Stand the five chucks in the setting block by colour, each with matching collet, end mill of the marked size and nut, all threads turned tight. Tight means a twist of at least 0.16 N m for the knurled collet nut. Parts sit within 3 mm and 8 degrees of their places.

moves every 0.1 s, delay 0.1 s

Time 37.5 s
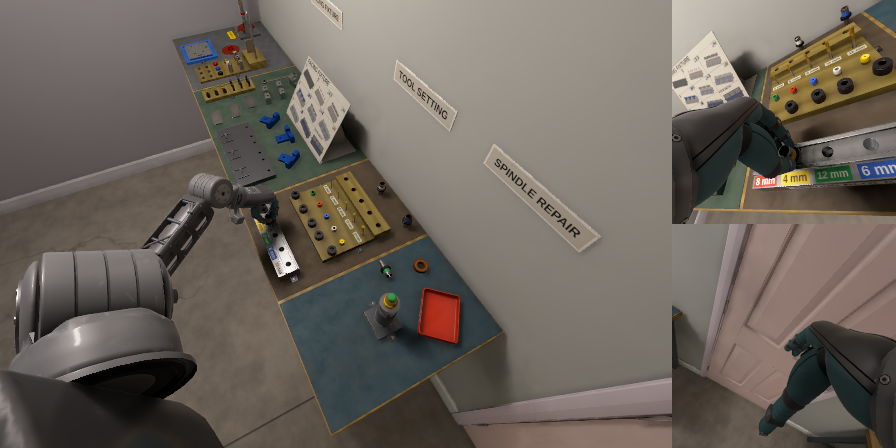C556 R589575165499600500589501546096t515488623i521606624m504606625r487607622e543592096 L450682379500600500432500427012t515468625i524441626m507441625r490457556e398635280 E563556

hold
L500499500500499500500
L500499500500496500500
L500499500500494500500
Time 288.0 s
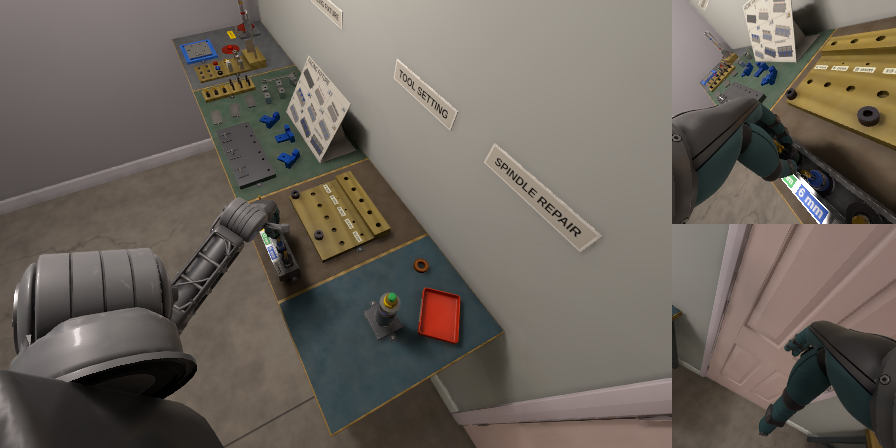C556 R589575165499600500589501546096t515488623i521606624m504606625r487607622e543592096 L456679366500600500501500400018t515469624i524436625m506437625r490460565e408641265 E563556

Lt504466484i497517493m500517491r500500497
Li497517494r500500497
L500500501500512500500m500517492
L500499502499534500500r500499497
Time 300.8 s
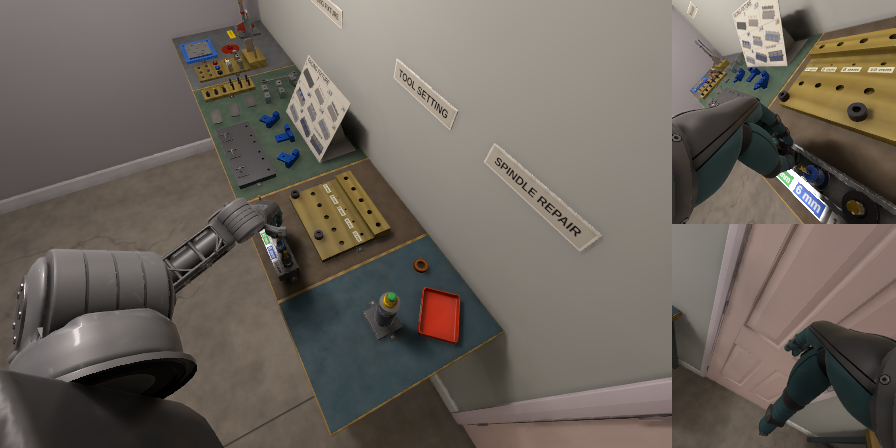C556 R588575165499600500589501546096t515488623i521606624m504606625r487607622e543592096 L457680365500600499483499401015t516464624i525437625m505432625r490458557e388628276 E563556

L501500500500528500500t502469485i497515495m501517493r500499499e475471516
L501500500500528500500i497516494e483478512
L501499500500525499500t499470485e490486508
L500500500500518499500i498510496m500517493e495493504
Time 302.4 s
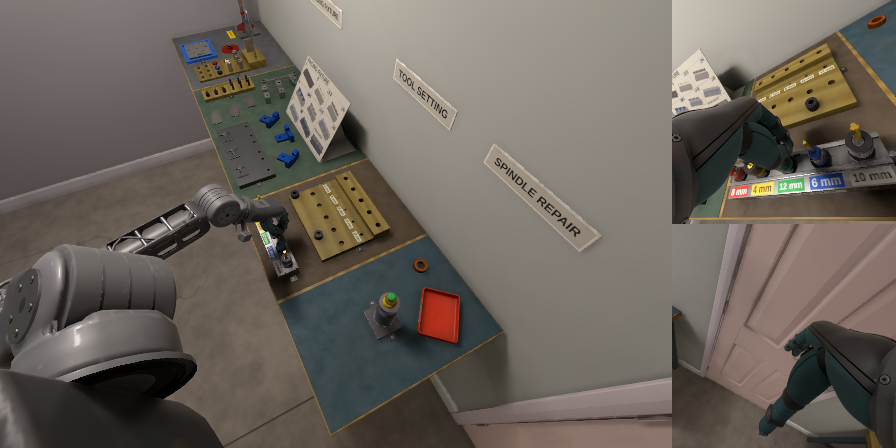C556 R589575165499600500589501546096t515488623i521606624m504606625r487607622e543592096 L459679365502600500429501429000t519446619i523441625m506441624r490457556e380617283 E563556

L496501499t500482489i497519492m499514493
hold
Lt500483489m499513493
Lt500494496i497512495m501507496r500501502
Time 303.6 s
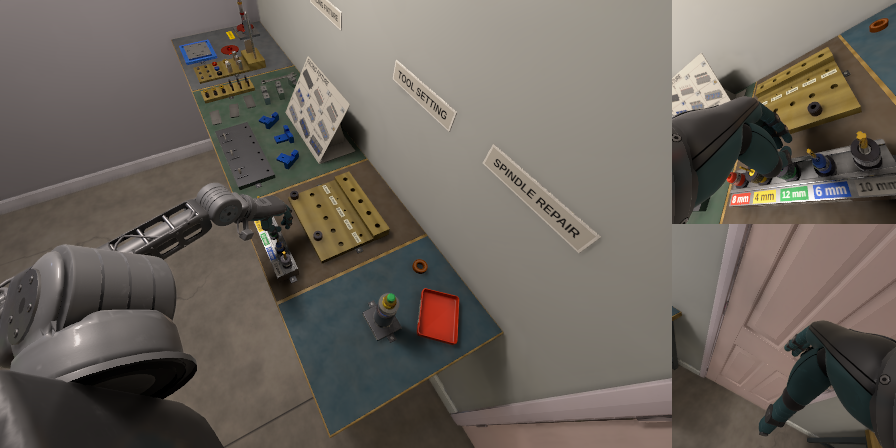C556 R589575165499600500589501546096t515488623i521606624m504606625r487607622e543592096 L460678367503600501429503429009t518454618i525430626m507430625r490460566e380617284 E563556

Lt495550505
Lt495551504
hold
hold
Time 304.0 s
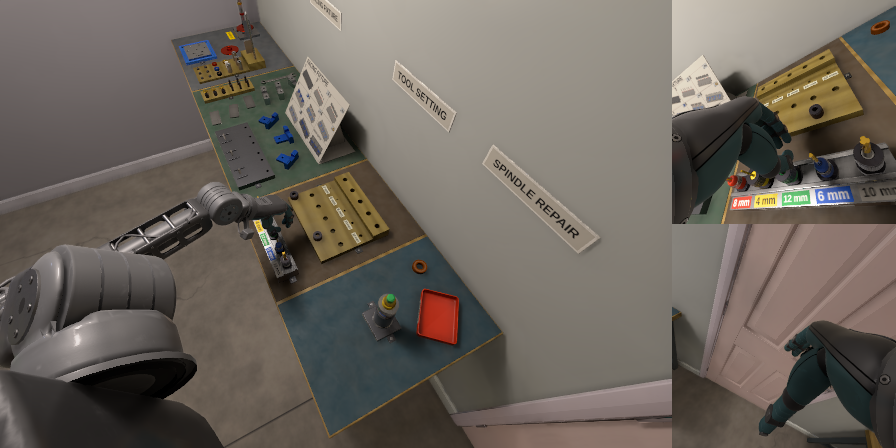C556 R589575165499600500589501546096t515488623i521606624m504606625r487607622e543592096 L461678367503600502429504430014t518459620i524430625m507430625r490460566e380617284 E563556

L487507491497495503500t496549503
L485508491497479503500t496550503
L483508491496461503500t495551503
L483509490496448503500
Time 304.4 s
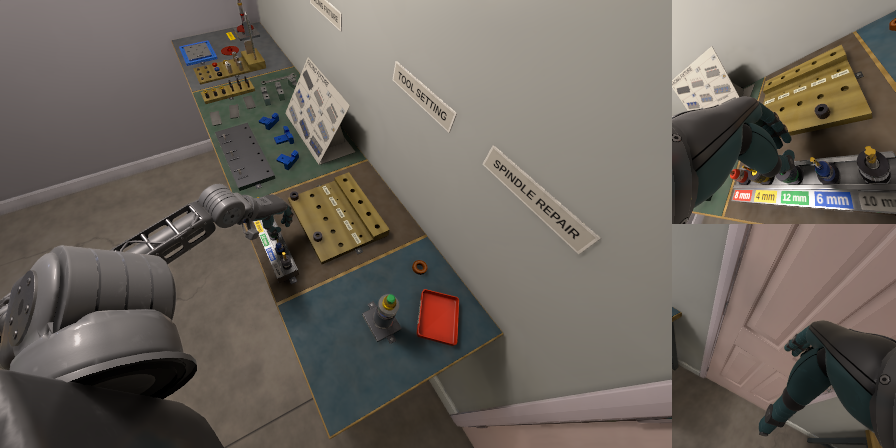C556 R589575165499600500589501546096t515488623i521606624m504606625r487607622e543592096 L460678367502600500442502419030t520475624i524430625m507430625r490460566e382620282 E563556

L496501498499445501500t497500500e545541474
L502499501500460500500t501475501e528522494
L499499500501480501500t502472501
Lt501482499m500502499
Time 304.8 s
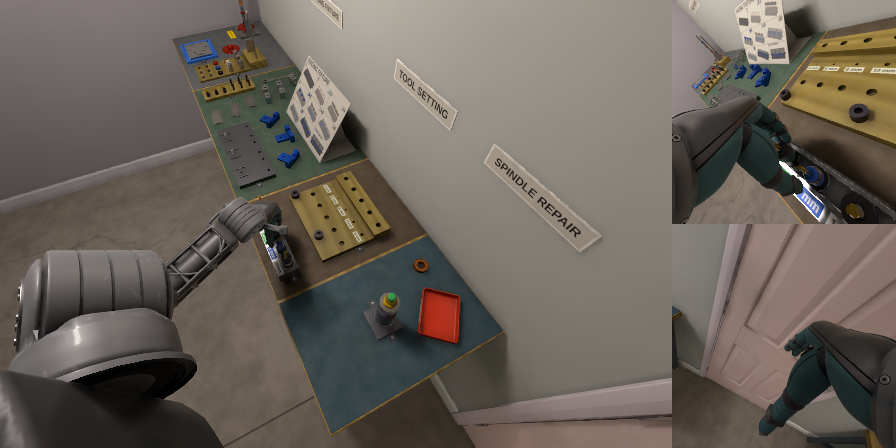C556 R588575165499600500589501546096t515488623i521606624m504606625r487607622e543592096 L456680365501600499500499400041t515485625i524430625m507429626r490460566e398635271 E563556

Lt500502499i500503500m500504500
Lt500495500i500505500m500501500
hold
L500500500t500494500i500501500
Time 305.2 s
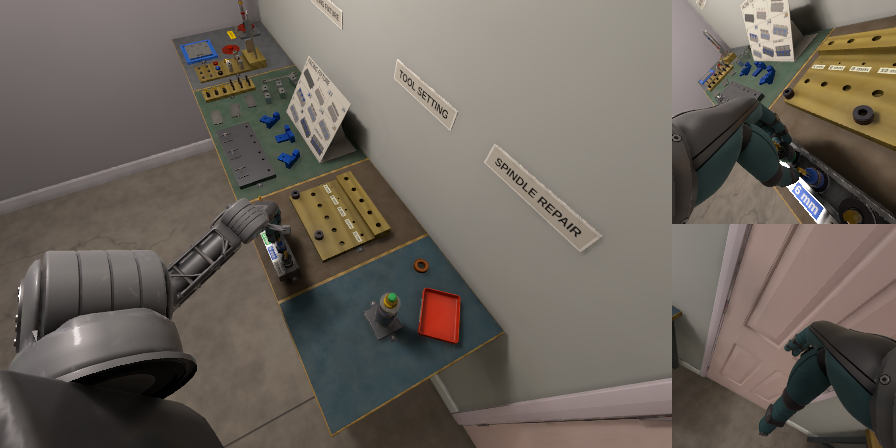C556 R589575165499600500589501546096t515488623i521606624m504606625r487607622e543592096 L457680365500600499501499400032t515478625i524433626m507430626r490460566e398636271 E563556

Lt500493500i500499500
Lt500494500
Lt500494500
Lt500494500
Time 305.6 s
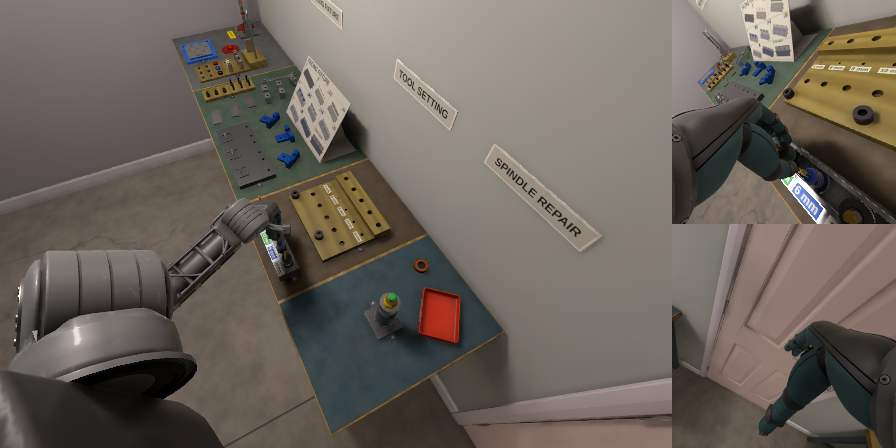C556 R589575165499600500589501546096t515488623i521606624m504606625r487607622e543592096 L457680365500600499501499400025t515471625i524432626m507429626r490460566e398636271 E563556

Lt500494500
Lt500495500
Lt500499500i500501500m500501500
Lt501489496i499507499m499507498r500500499
Lt503476490i498514496m499514495r500500497
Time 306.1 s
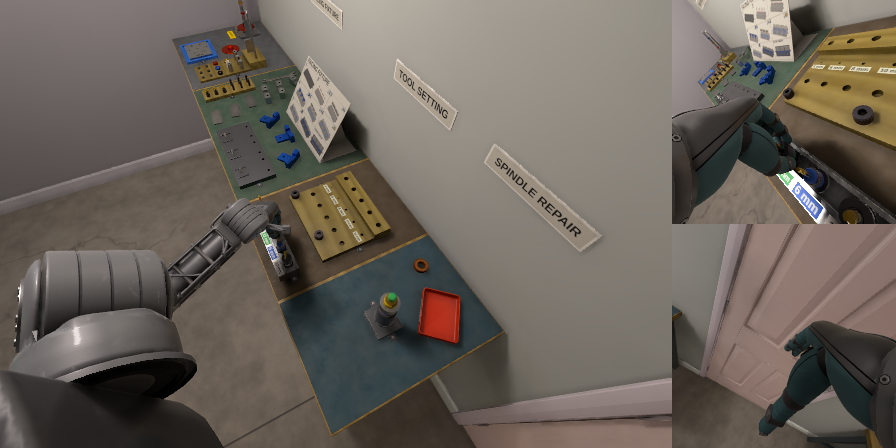C556 R589575165499600500589501546096t515488623i521606624m504606625r487607622e543592096 L457680365500600499501499400022t515467625i524432626m507429626r490460566e398636271 E563556

Lt504465482i497519494m499519492
Lt504467483r500500497
Li498517494m500519492r500500497
Lt503468484m500520492
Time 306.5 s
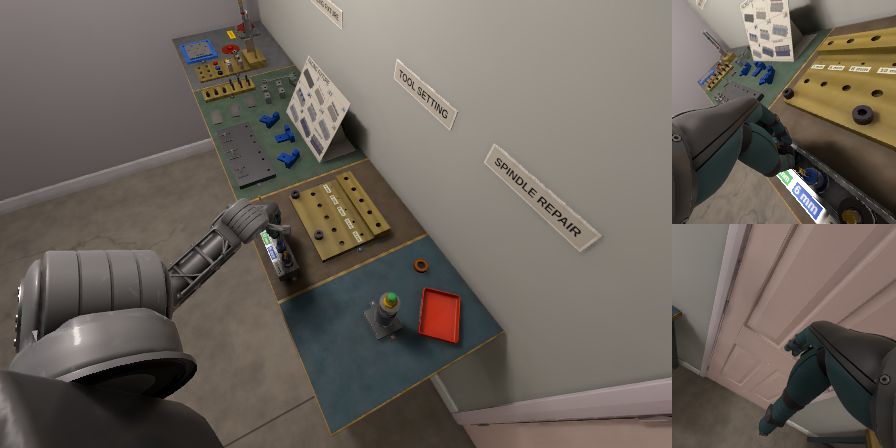C556 R589575165499600500589501546096t515488623i521606624m504606625r487607622e543592096 L457680365500600499501499400016t516463624i523435625m506430625r490460563e398636271 E563556

Lr500500497
hold
Lr500499497
hold
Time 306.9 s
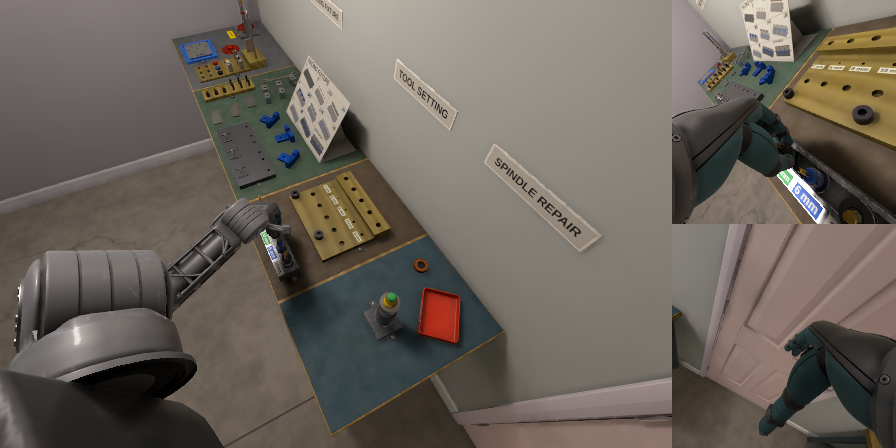C556 R589575165499600500589501546096t515488623i521606624m504606625r487607622e543592096 L457680365500600499501499400016t516463624i525436625m507430625r490459559e398636271 E563556

hold
L500499500r500499498
L500499501
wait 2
L500499500500512500500
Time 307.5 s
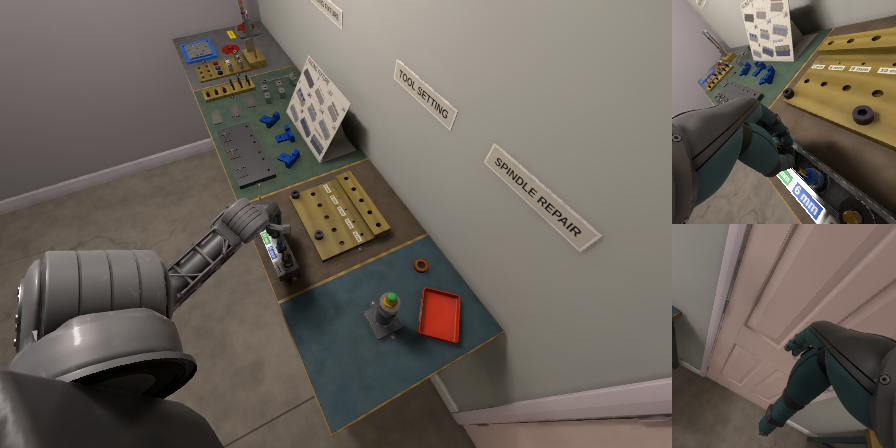C556 R589575165499600500589501546096t515488623i521606624m504606625r487607622e543592096 L457680365500600499501499400016t516464624i525436625m507430625r490458556e398636271 E563556

L500499500500523500500
L499499501500529500500e465470516
L501499501500528499500
L501499501500528499500
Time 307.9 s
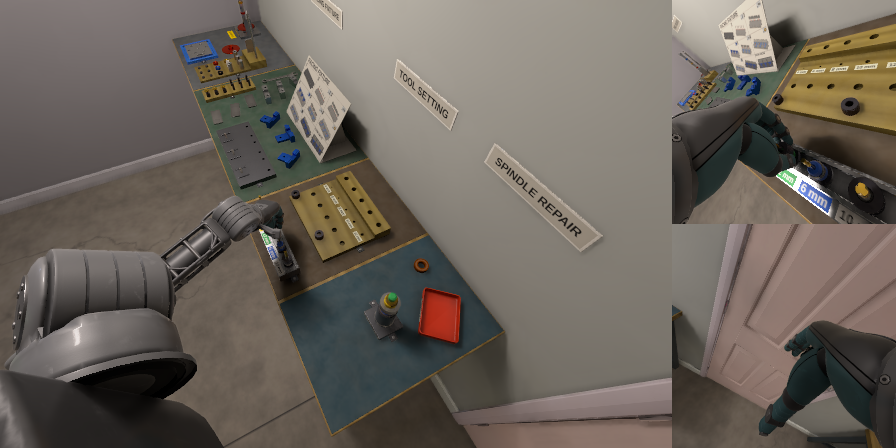C556 R589575165499600500589501546096t515488623i521606624m504606625r487607622e543592096 L456680365500600499471499404015t518464624i524436625m506432625r490458556e387626276 E563556

L501499500500527499500e478472518
L500499500500521499500t498468484i497511496r500499500e487482512
L498499502500514500500t496472486i499502500m499520491e494492506
L496500502500509501500t498479488i499507497m499516493e497496503
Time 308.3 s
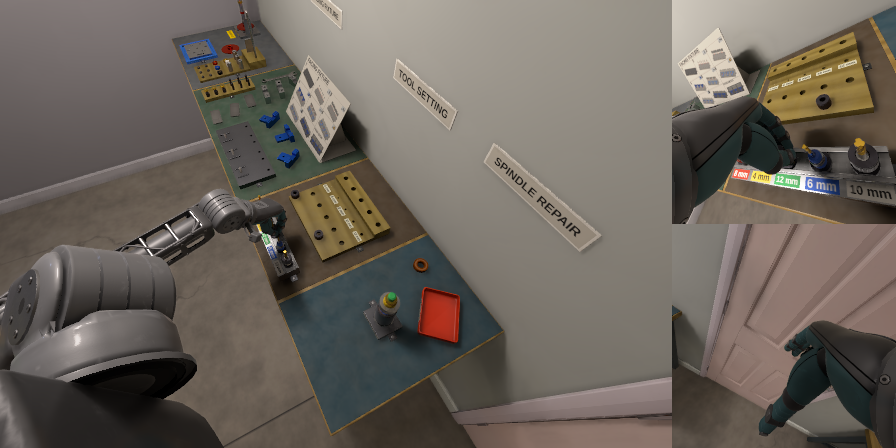C556 R589575165499600500589501546096t515488623i521606624m504606625r487607622e543592096 L458679365501600499442500419000t521450619i522444623m507436624r490457556e381618282 E563556

L494500502500508501500i499512496e498497502
L494500502500508500500t498482490m499514494e498497501
L495500501500508500500e498498501
L495500501500505501500t498482490i497515495m499514494e499498501
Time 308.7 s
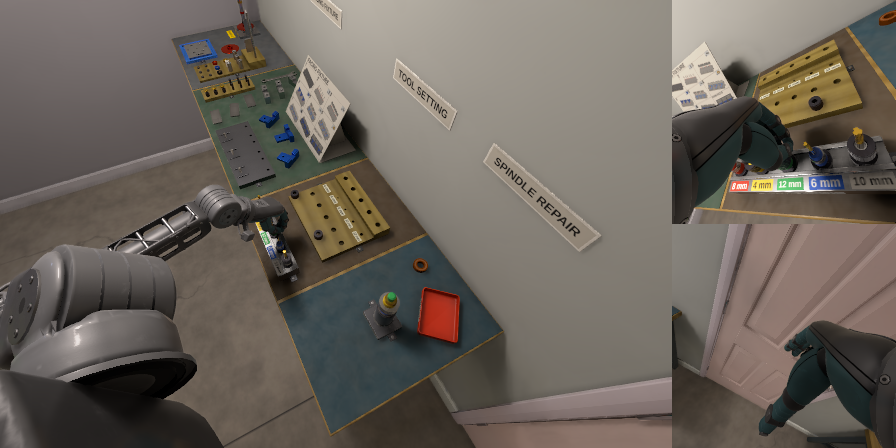C556 R589575165499600500589501546096t515488623i521606624m504606625r487607622e543592096 L458679365502600499432500427000t522448619i524440624m506438624r490457556e380617283 E563556

Lt498482489i497516494m499515494
hold
Lt498481489
Lm500515493
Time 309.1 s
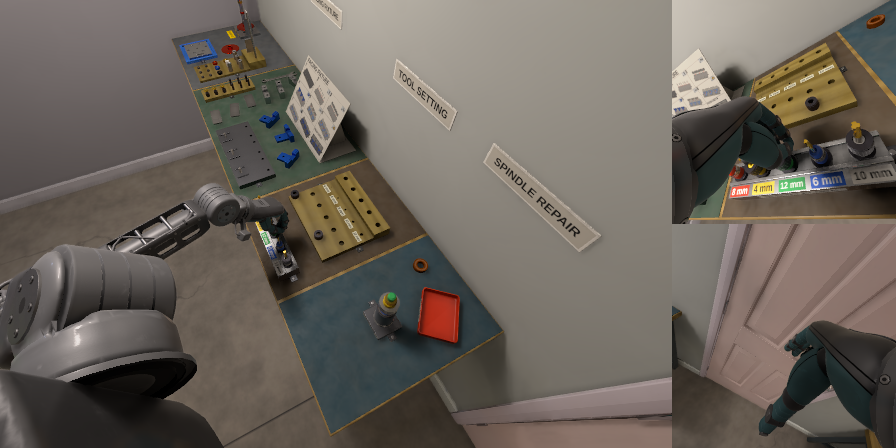C556 R589575165499600500589501546096t515488623i521606624m504606625r487607622e543592096 L458679365501600499429500430000t522447619i525440625m505439624r490457556e380617283 E563556

Lt497485492i496514495m500513494
L496501500t496505501i498503498m501501498r500502504e503506495
Lt495528506i500491500m501490501r500503507e505508494
Lt495531506i500487500m501486501r500501506
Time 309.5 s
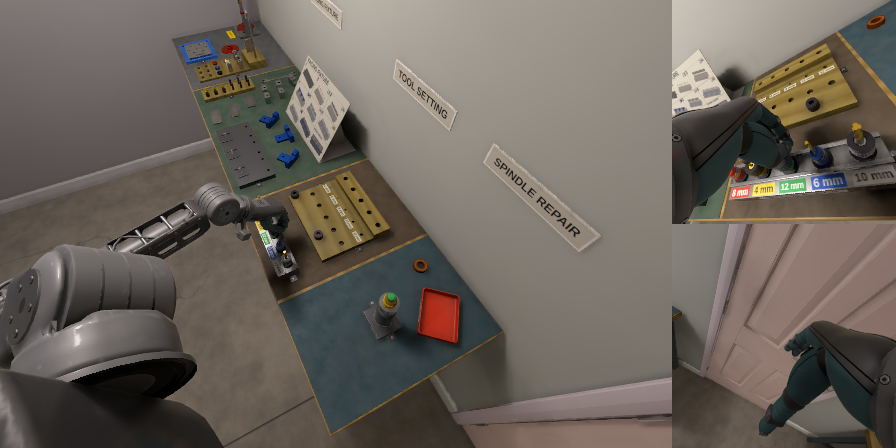C556 R589575165499600500589501546096t515488623i521606624m504606625r487607622e543592096 L458679366501600499429500430000t521446619i523438625m505440624r490457557e380618283 E563556

Lt493538506m501486502r500501506
Lt491538504m501493501r500500504
L496503499t491528500
Lt498504500
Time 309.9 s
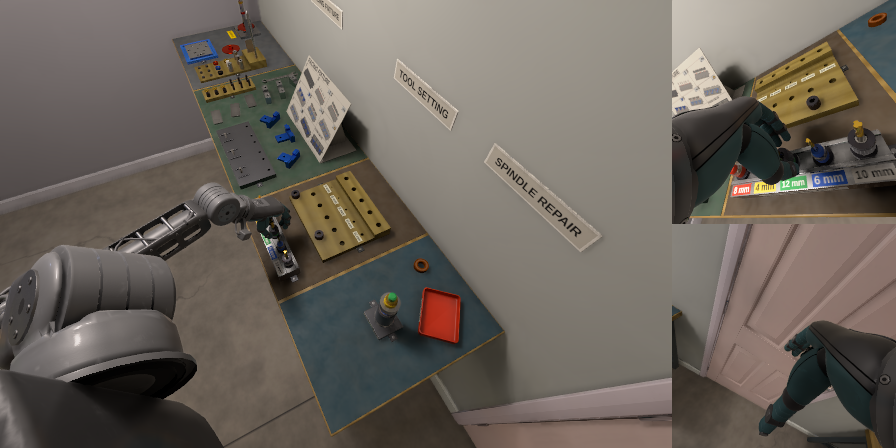C556 R588575165499600500589501546096t515488623i521606624m504606625r487607622e543592096 L457679366501600499429500429041t516481625i524426625m506426625r490460565e381619282 E563556

Lt501493500
Lt503489500
Lt502493500
hold
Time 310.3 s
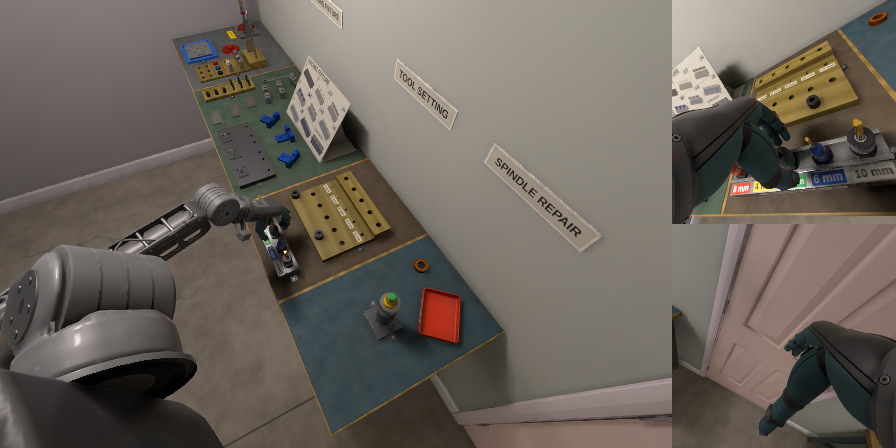C556 R589575165499600500589501546096t515488623i521606624m504606625r487607622e543592096 L457679365501600499430500429043t515483624i523426625m507425626r490460566e381619282 E563556

hold
L498500502500492500500
L497500503500485500500
L497500502501480500500
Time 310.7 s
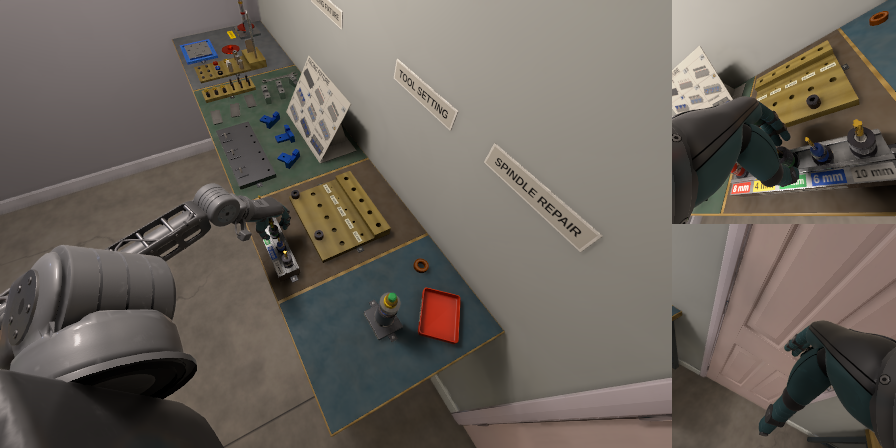C556 R589575165499600500589501546096t515488623i521606624m504606625r487607622e543592096 L457679366500600499435499424041t515481624i523426625m507425626r490460566e383622279 E563556

L498499502501480500500t500496500i500505500m500505500
L498500502501480501500
L499500502500481501500t500499500i500501500m500502499
L500500501500488500500t500493499i500503500m500504499r500500499
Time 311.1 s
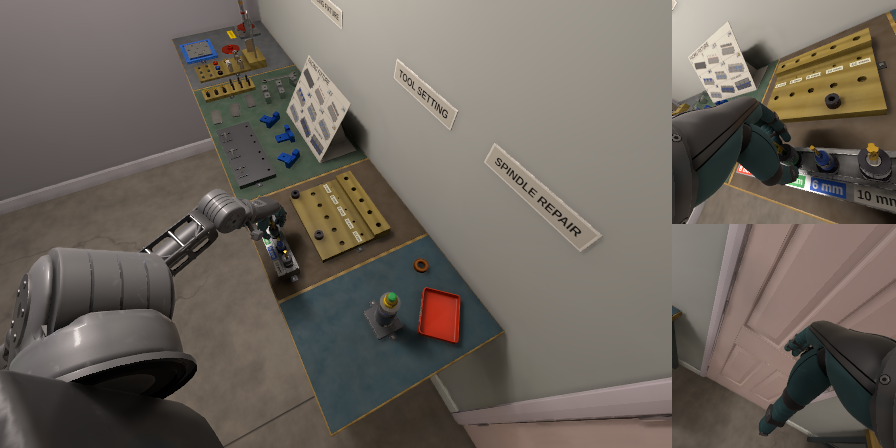C556 R589575165499600500589501546096t515488623i521606624m504606625r487607622e543592096 L456679367500600500458500409033t515478624i523430625m507429626r490460566e391630272 E563556

L500500500500495500500t500498500i500501500m500502500r500501500
Lt501492498i500505499m499505499r500500498
Lt500502500i500499500m500499500r500500501
hold
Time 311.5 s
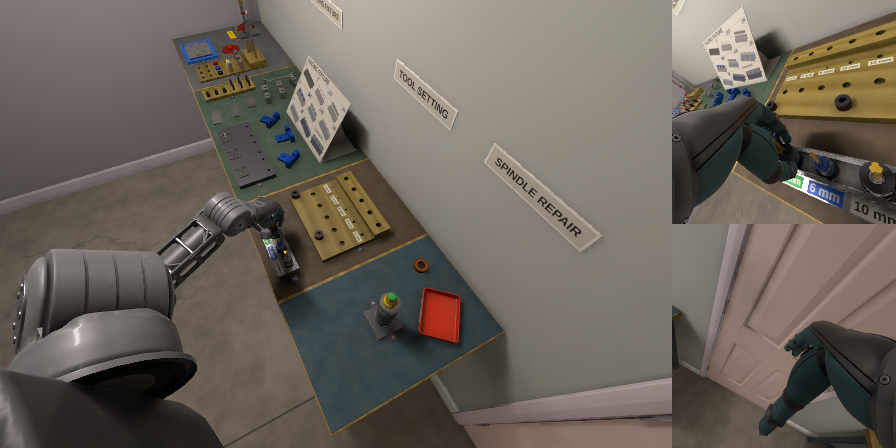C556 R589575165499600500589501546096t515488623i521606624m504606625r487607622e543592096 L456679367500600500465500406025t515473623i523432625m506433625r490460565e393631271 E563556

Li500503501m500503501
Lt500502501
Li500505500
Li500506500m500505500
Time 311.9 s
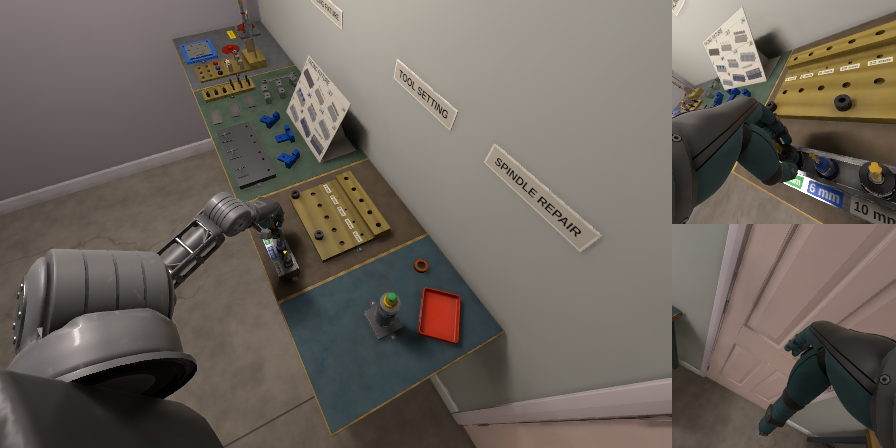C556 R589575165499600500589501546096t515488623i521606624m504606625r487607622e543592096 L456679367500600500465500406027t515477624i524434626m506435626r490460566e393631272 E563556

Li500506500m500506500
Li500506500
Lt500496499i500502499m500501499
Lt501490498i499504498m500503498r500500498
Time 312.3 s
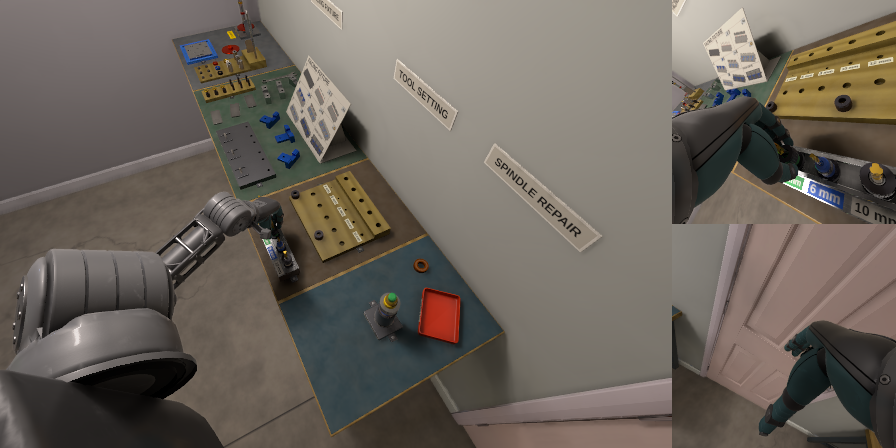C556 R589575165499600500589501546096t515488623i521606624m504606625r487607622e543592096 L456679367500600500465500406023t515477625i524439626m506439626r490460566e393631272 E563556

Lt501484496i499507497m500506496r500500497
Lt501482495i498509496m500508496
Lt501484496r500500497
Lt501483496i498510497m499509497r500500497
hold
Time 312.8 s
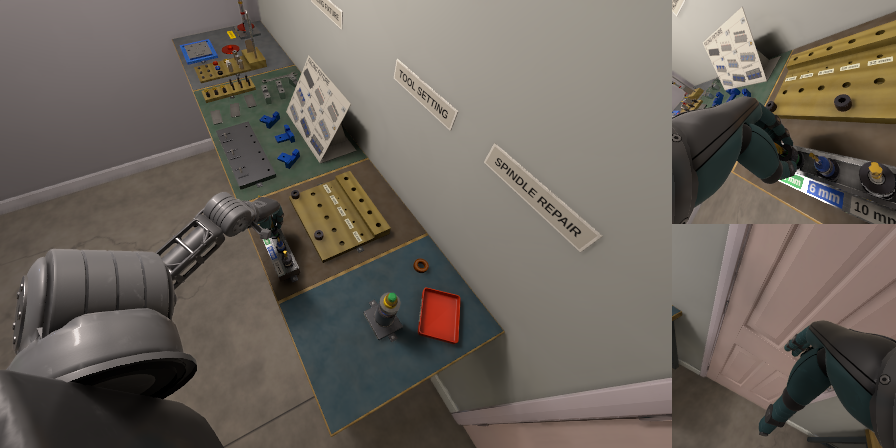C556 R589575165499600500589501546096t515488623i521606624m504606625r487607622e543592096 L456679367500600500465500406018t515472624i524439625m506439625r490460562e393631272 E563556

Lt501486496i499509497m499508497r500500497
Lt501490497i499508497m500506497
Lr500499497
Lt501489497i498507498r500499497
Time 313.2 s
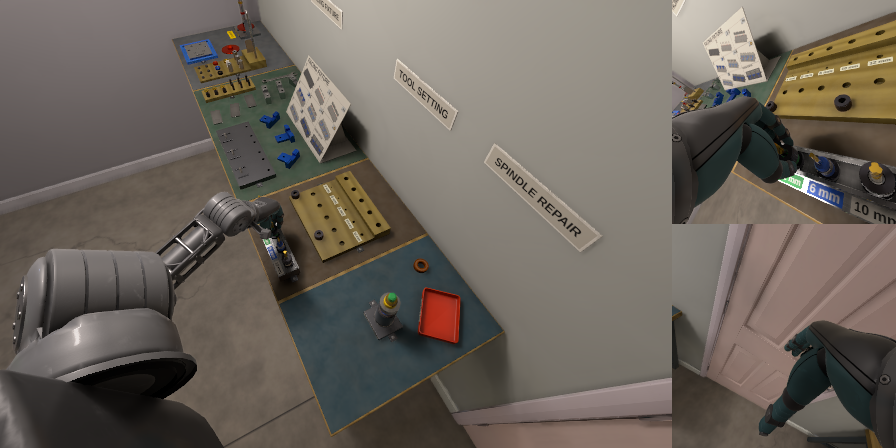C556 R589575165499600500589501546096t515488623i521606624m504606625r487607622e543592096 L456679367500600500465500406019t515473624i524439625m506439625r490460559e393631272 E563556

L500500500500501500500t501486497i498508498m500507498
L500499500500508500500t501482495i498510497m500509496r500499499
L500499500500516500500r500499499
L499500500500523500500r500498499
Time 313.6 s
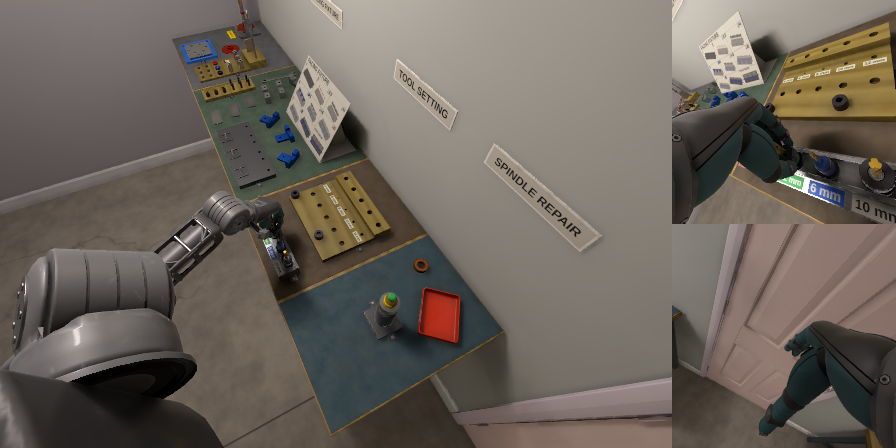C556 R589575165499600500589501546096t515488623i521606624m504606625r487607622e543592096 L456679367500600500458500409018t515472624i524439625m506439625r490458557e391630272 E563556

L500500500500528500500t501481494i498512496m499510496
L500500499500531500500t499478492i498513495m499510495e483479521
L500500499500531500500t497475491i498515494m499511495e496493513
L501500499500524499500t495475491i497517494
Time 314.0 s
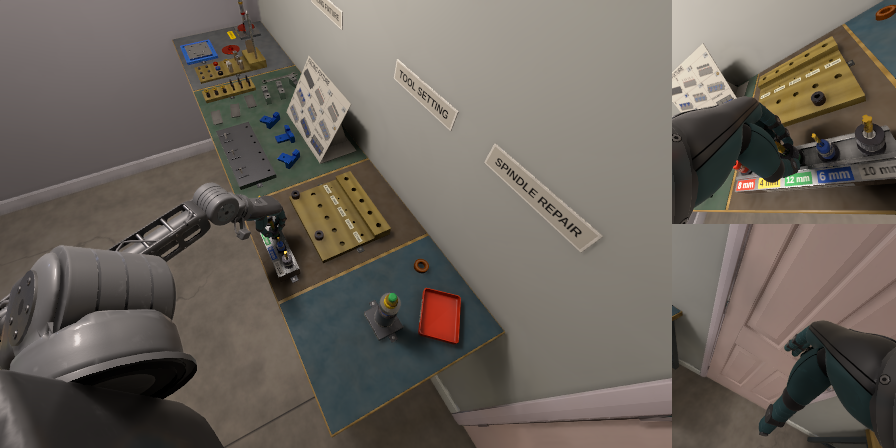C556 R589575165499600500589501546096t515488623i521606624m504606625r487607622e543592096 L456679367500600500424500435017t521471624i524437626m505441625r490457556e383621281 E563556

L500500500500498500500t493476491e500500499
L500500500e500502495
Le500502496
hold
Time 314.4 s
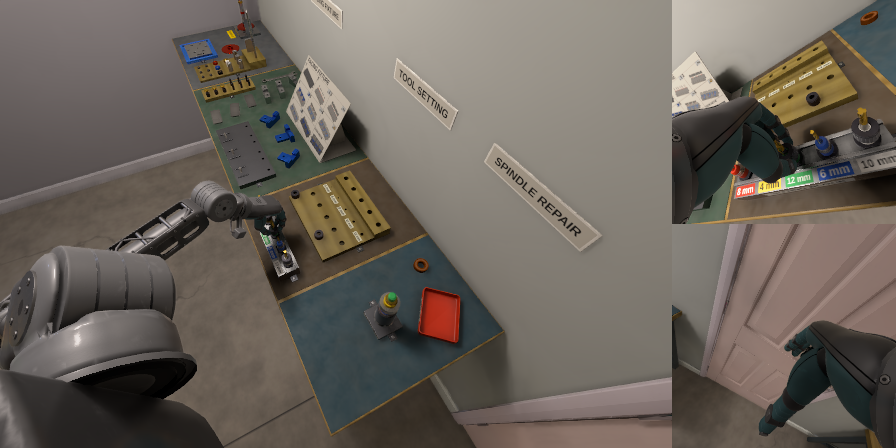C556 R589575165499600500589501546096t515488623i521606624m504606625r487607622e543592096 L456679367500600500425500433017t516471624i524437626m504442625r490457556e383621281 E563556

hold
L500500500500507500500
L500500500500513500500e498495508
L500500500500516500500e501500507
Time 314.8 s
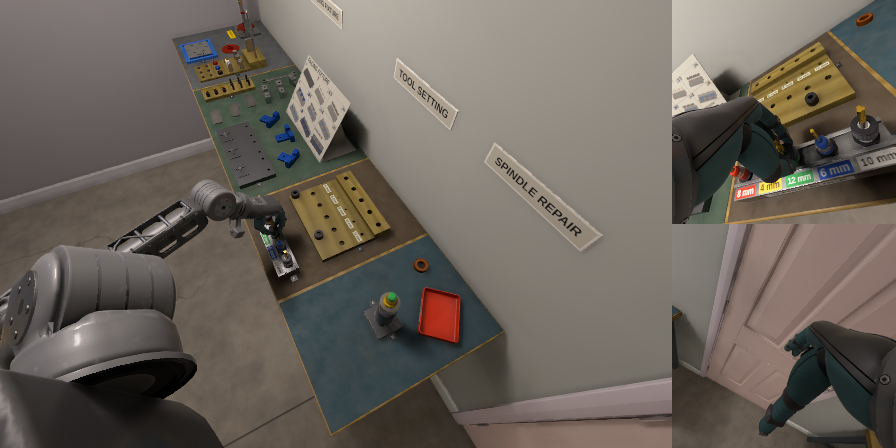C556 R588575165499600500589501546096t515488623i521606624m504606625r487607622e543591096 L456679367500600500420500440016t516471623i524437626m504442625r490457556e382619283 E563556

L500500499500516500500t498476492i497519493
L500500499499515500500
L501500499499513500500
L501500499500510500500
